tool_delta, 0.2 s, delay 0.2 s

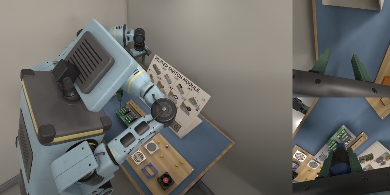R -111 760 657, 4 100 1, -9 -1 100, 29. L -16 847 1014, 1 100 0, -85 1 -52, 51. Base. Camera 973, 3 76 64, 100 -4 0

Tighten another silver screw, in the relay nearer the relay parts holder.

R500503504495500389471 L500500500 B500500500
